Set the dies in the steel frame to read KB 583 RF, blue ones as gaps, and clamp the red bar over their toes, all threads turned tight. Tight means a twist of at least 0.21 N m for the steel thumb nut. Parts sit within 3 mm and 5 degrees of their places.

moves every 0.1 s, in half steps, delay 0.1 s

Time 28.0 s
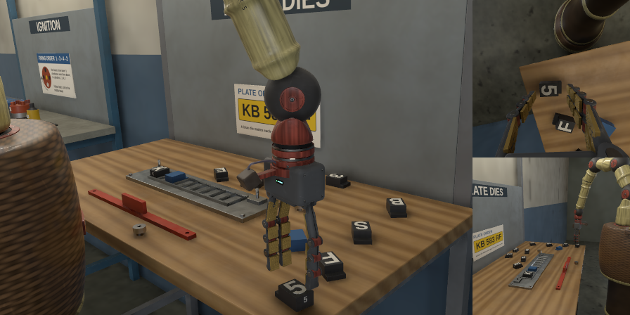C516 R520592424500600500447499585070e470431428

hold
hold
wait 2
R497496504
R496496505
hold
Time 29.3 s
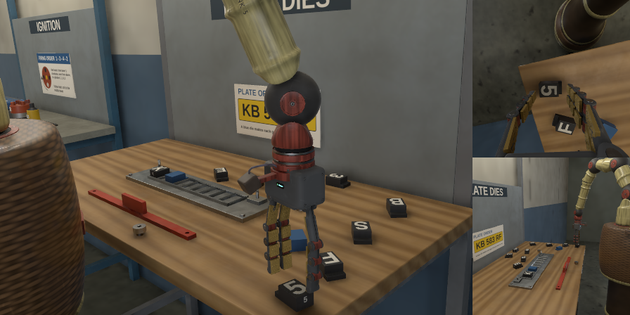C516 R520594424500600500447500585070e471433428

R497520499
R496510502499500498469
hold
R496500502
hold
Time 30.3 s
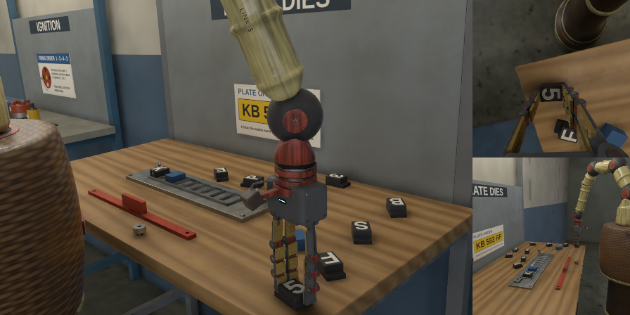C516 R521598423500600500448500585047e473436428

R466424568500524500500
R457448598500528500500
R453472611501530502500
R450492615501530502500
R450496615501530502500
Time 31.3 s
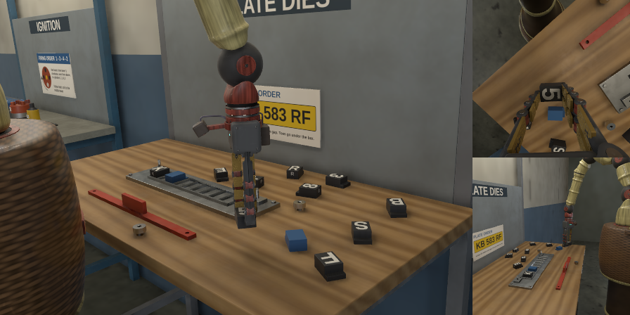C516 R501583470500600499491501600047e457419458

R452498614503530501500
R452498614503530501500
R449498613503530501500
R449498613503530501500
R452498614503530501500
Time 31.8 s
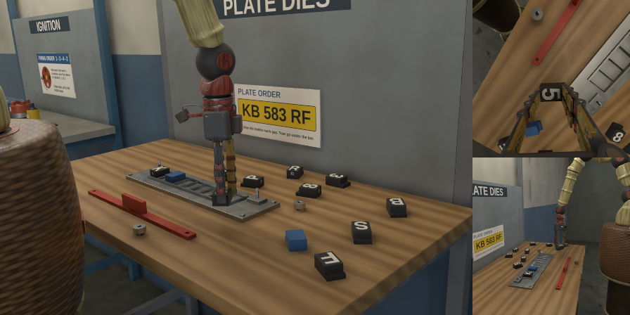C516 R490583497500600499515501599047e449420477

R452496614503530501500
R452498614503530501500
R452498614503530501500
R452498614503530501500
R452496614503530501500
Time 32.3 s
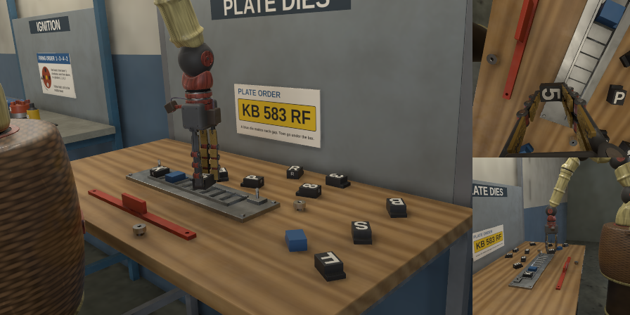C516 R478583527500600499540500592047e440422494

R452496614502530499500
R450496615500530500500
R451498612503528501500
R459502597503524501500
R467510574503520501500
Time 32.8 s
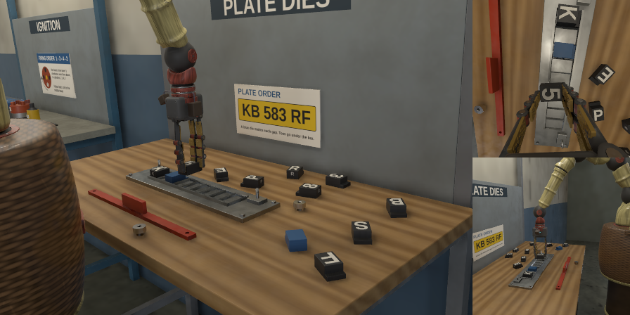C516 R464583559500600499565500576047e431428509

R480516547503516501500
R489518522503510501500
R497512506
R497504499502502499490
hold
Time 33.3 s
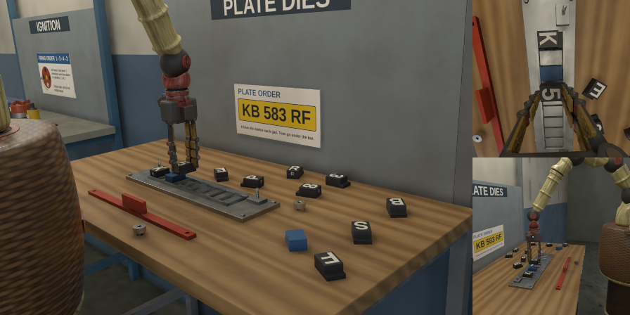C516 R459587571500600500573500568047e429434516

hold
hold
hold
hold
hold
hold
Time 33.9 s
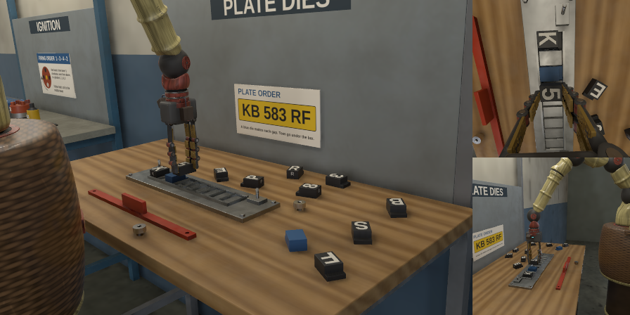C516 R459588571500600500574500568047e428434516

hold
R499494494
hold
hold
hold
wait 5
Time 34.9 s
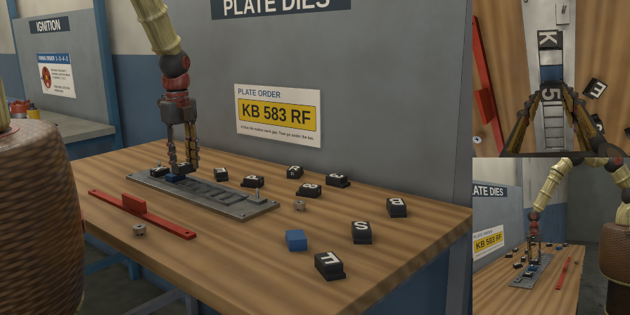C516 R459588571500600500574500568047e428434515

R500502496
R499508494
R499520494
R497526495
R497528495
R498522496
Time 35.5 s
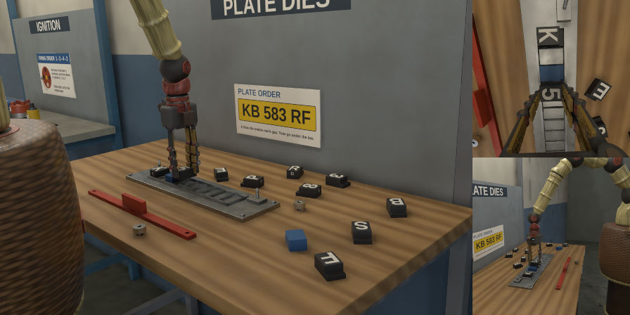C516 R459592570500600500574500568047e429437517

R499516498
R498512496
hold
hold
R498500496498500501512
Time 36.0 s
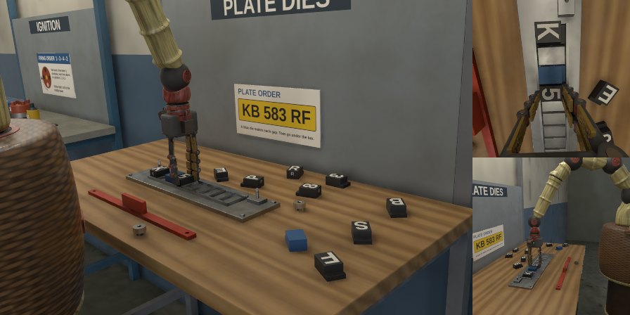C516 R459597570500600501574499568047e430440518

hold
hold
hold
hold
hold
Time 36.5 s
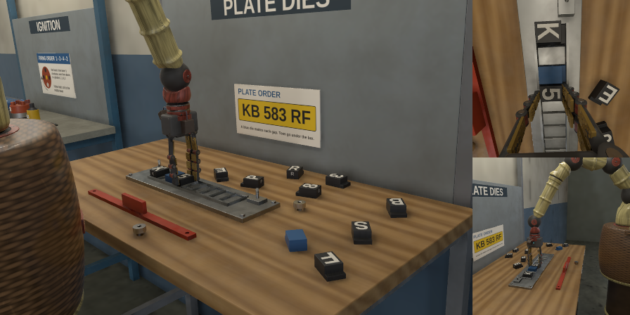C516 R459597570500600500574500568051e430440518

R501492497
R503468496500494500500
R513440495500484500511
R551436484500462500500
R590452468500442500500
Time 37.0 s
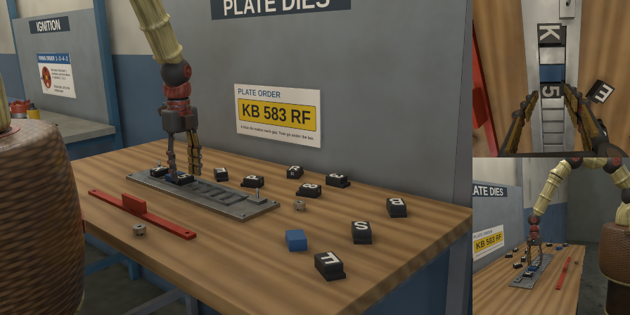C516 R460592570500600500570500571059e430436516

R617478460501430502500
R627490462501428502500
R624498461500428500500
R623496464499428498500
R620496461499426498500
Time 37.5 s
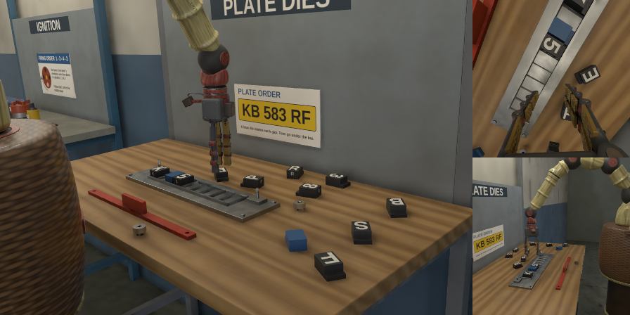C516 R488586562499600501520500598059e444437508

R622496460501426497500
R622496460501428497500
R622496460501428497500
R622496462502428499500
R621498463502430499500
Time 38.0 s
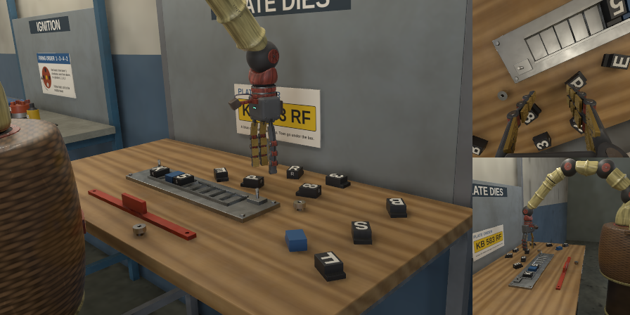C516 R519586552499600500458500591070e460445501

R604508465501438497500
R580516471501448497500
R548522484499462498500
R523520492499476498500
R505514497501488497500
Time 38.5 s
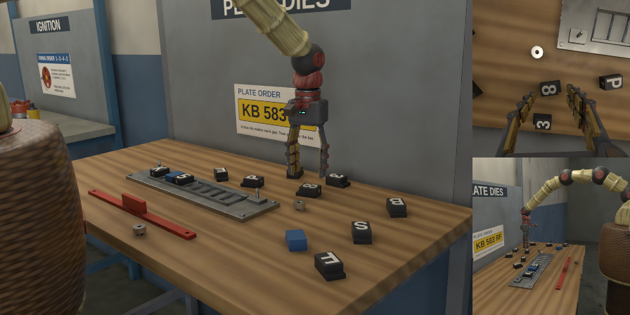C516 R544589544499600500419499559070e472459496

R499504498
hold
R496498497500500500500
hold
hold
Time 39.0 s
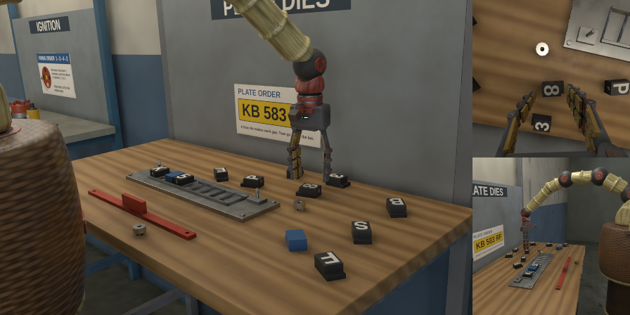C516 R544591544500600500416500555070e473461496

hold
R498494496
hold
hold
R499510498
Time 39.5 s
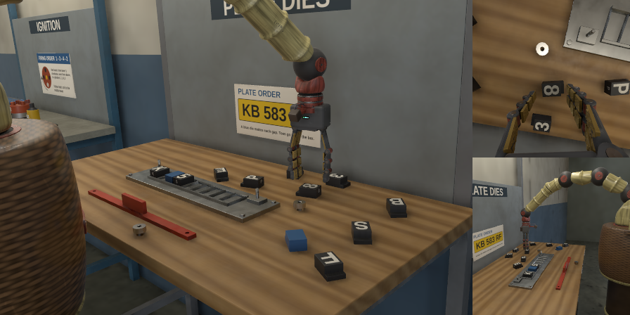C516 R545591544500600500416500554070e473461496

R498522501500498500500
R498530501
R500526500502500499488
R498520496
R498508496500500500469
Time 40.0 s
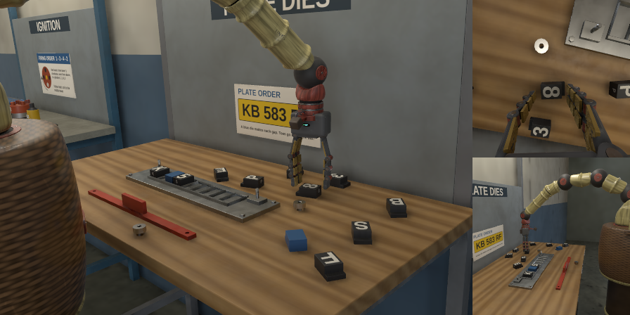C516 R545597545500600500416500554070e474466497

R499500498
hold
hold
hold
hold
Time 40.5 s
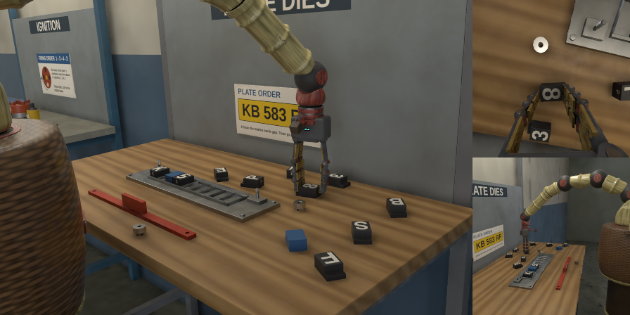C516 R545599545499600500416500554049e474467497

hold
hold
R498468496502502499500
R492440498502510499500
R464418505499534498500
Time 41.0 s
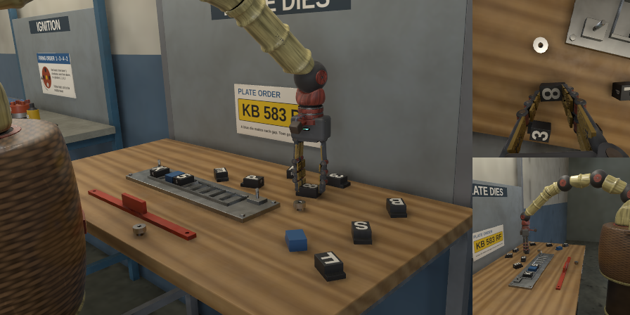C516 R545598545499600500416500554047e474466497

R427424512498558501500
R398446521498570501500
R385470523498574501500
R379490524499574503500
R382496525501574502500
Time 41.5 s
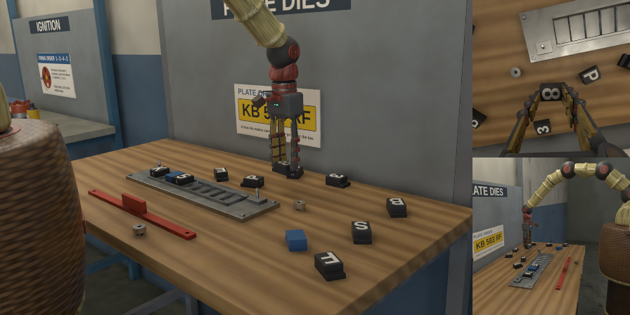C516 R526583549501600500450500587047e463446499

R381496523501574502500
R380496521501574502500
R381494523500574500500
R379496524498574501500
R379496524499574503500
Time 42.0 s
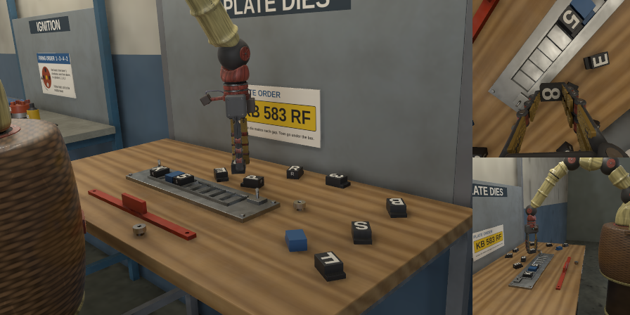C516 R496583556501600500513500599047e448435504

R382498522501572502500
R399502520501564502500
R419508514501552502500
R450514508501538502500
R472518503500524500500
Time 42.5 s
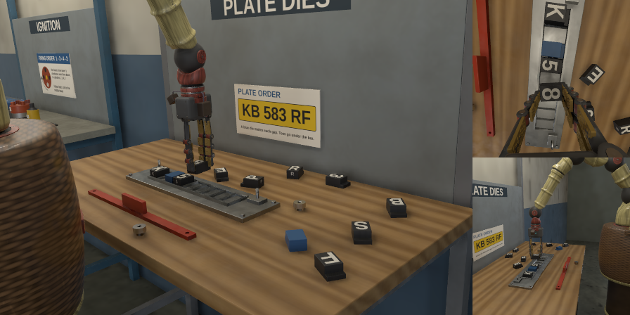C516 R469585562500600500565500576047e434431510

R490514498500512500500
hold
R498496496503502501500
hold
R498496496500500500500
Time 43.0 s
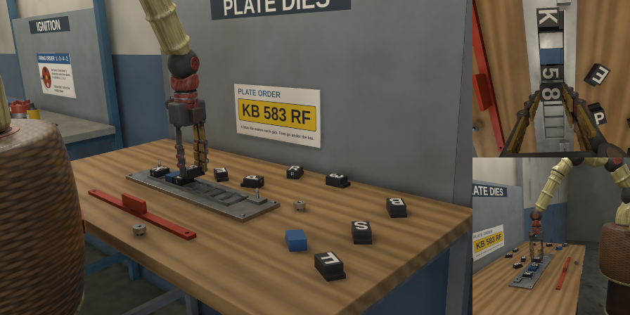C516 R466588563500600500574500568047e433432511

hold
hold
R499496498
hold
hold
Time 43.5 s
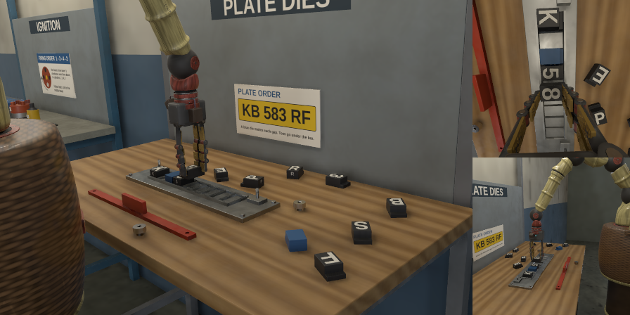C516 R466588563500600500574500568047e433433511

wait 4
R499502498
R501508497
R500518496
R498524496
R498526496
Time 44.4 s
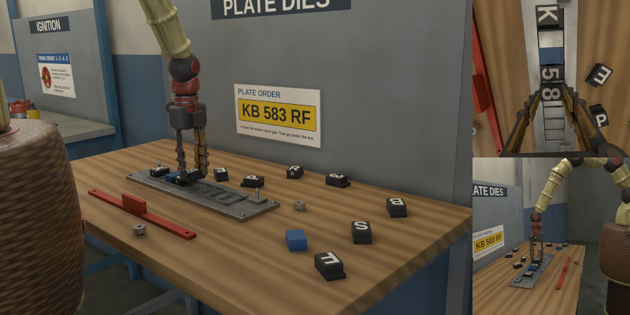C516 R466591563500600500574500568047e433434512

R499522498
R499516498
R498510496
R499502498
R498500496
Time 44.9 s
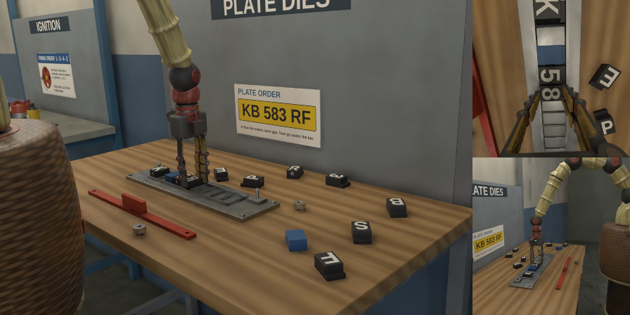C516 R466596563500600500574500568047e435439514

hold
hold
R498500496498500501512
hold
hold
hold
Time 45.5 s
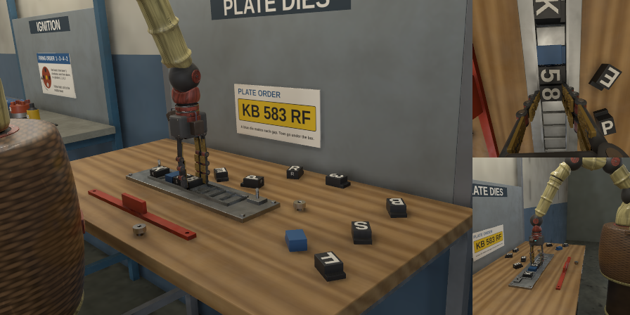C516 R466597563500600500574500568050e435439514

hold
hold
R500480496
R502450492500496500500
R520434469502488499511
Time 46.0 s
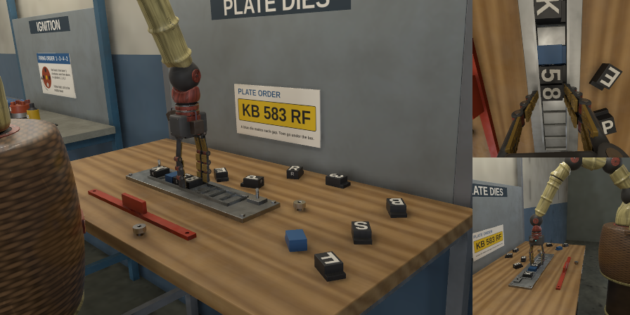C516 R466595563500600500573500568059e435439514

R545444428502478499500
R566470394500472500500
R575486385498470501500
R575496385498470501500
R576498387500470500500
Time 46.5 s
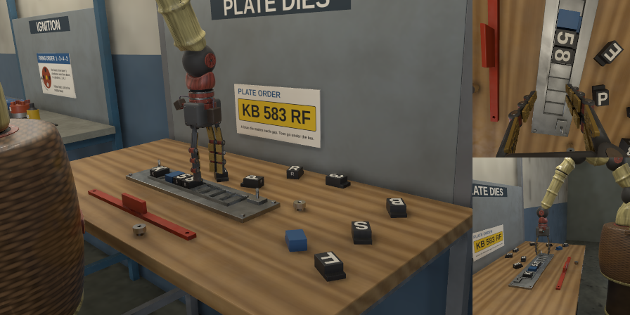C516 R478586545500600501560499580066e440428501

R573498386500470500500
R573496386499470498500
R575496385497470499500
R574498383497470499500
R577498384499470498500
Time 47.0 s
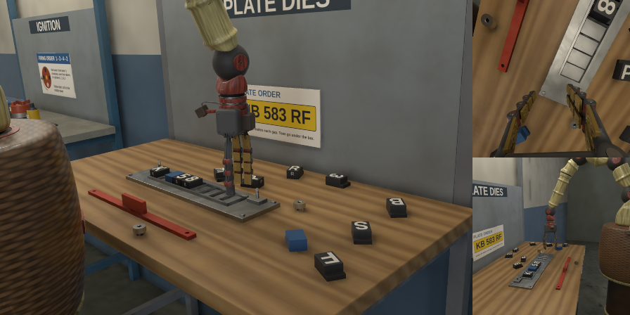C516 R499585513500600501534499594070e453426484

R575498385499470498500
R575498385499470498500
R575498385497470499500
R571502394499472498500
R559512412499476498500
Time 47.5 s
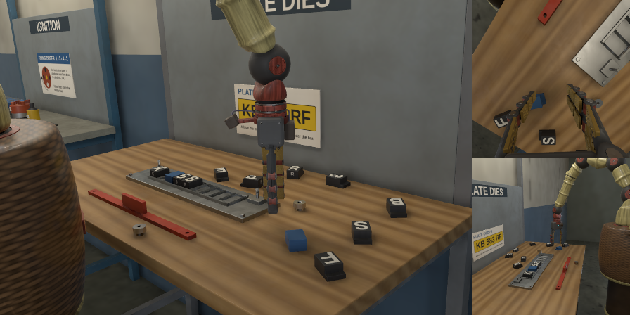C516 R516586487500600501511499599070e464428467

R540520435497482499500
R523524463497488499500
R510520485499492498500
R501512497
R497502499
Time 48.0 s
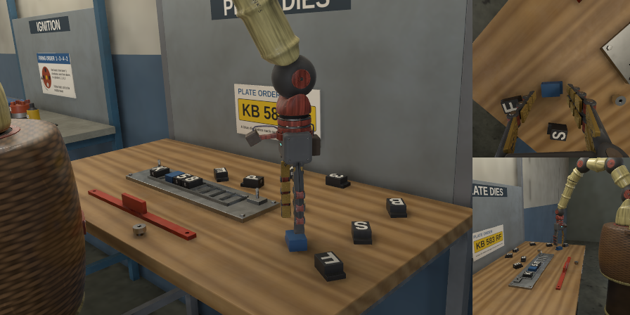C516 R526591473500600501495499600070e471433458

hold
hold
hold
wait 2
R498498501
hold
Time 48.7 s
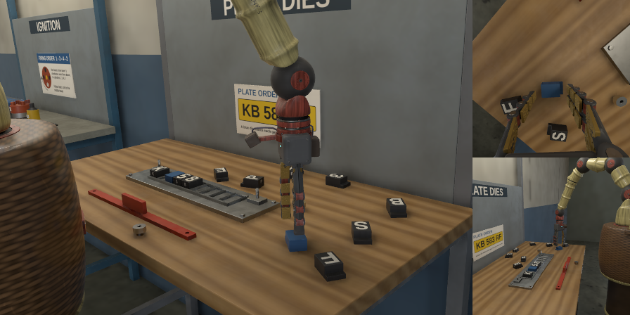C516 R526592473500600500495500600070e471434458

R498498501
hold
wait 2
R498508496
R500522496500498500500
R500532496
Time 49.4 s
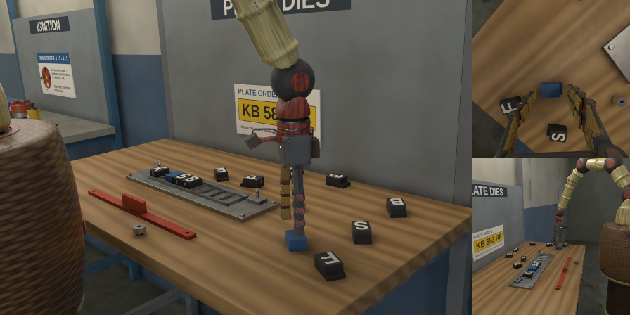C516 R526592473500600500495500600070e471434459

R501530497500500500488
R498520496
R496510497500500500469
hold
R497498499
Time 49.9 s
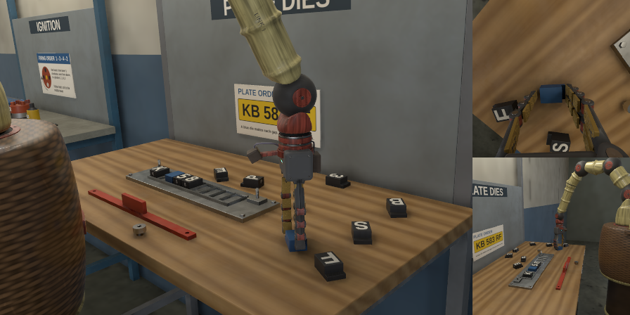C516 R526599472500600500495500600061e474440459

hold
hold
hold
R499470498
R496442505500504500500
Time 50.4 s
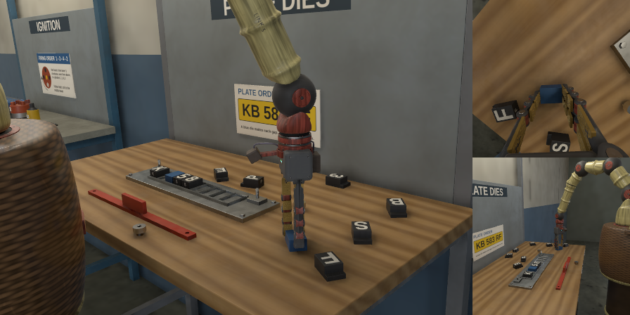C516 R526599472500600500494500600047e474440459

R483420527499514498500
R461426555500524500500
R446446581500530500500
R439470594501532502500
R436490600501532502500
